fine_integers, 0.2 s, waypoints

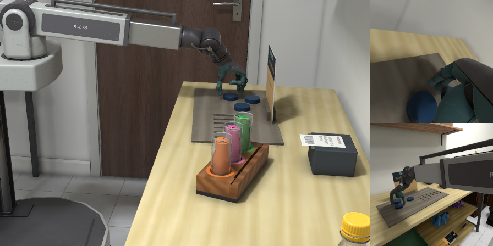R 760 78 40, -2 3 -100, 86 50 -1, 70, tips 15 5 122, 24 90 122, 6 90 123, -8 32 78, -18 32 70. Base. Camera 605 -1795 668, 0 93 -38, 100 1 2
76018,7834,3973,-15498,-26924,-203,6996,1539,509,12157,2371,9021,12231,646,8989,12304,-838,3172,7792,-1818,3200,6999,0,0,0

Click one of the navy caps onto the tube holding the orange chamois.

76167,7830,2974,-15384,-26998,-195,6019,1539,909,12257,2371,8021,12331,647,8489,12304,-846,3120,7700,-1786,3207,7038,-14,2,5
